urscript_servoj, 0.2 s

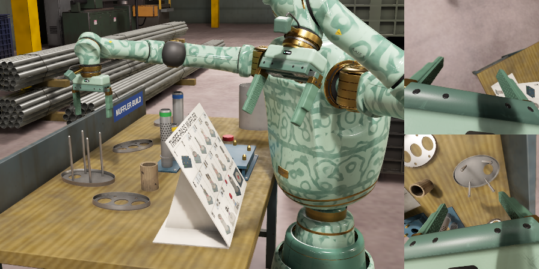R joints 107 38 -86 50 -133 121 -76, 642 -376 225, 0 0 -100, 73 -68 0, 106. L joints 105 83 -52 118 -146 136 -4, 442 449 388, 50 16 -85, 30 -95 0, 110. Torso joints 249. Base. Camera 870 1237 602, -34 -90 -28, -94 35 -1
servoj([1.8668, 0.6572, -1.5041, 0.8744, -2.3201, 2.1157, -1.3305]) # right
rq_move(9) # right
servoj([1.8293, 1.4476, -0.9006, 2.0550, -2.5533, 2.3678, -0.0649]) # left
rq_move(0) # left
set_torso([0.249])
set_base([0.000, 0.000, 0.0000])

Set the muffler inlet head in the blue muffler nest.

servoj([1.8240, 0.6475, -1.4956, 0.8144, -2.3086, 2.0589, -1.3500]) # right
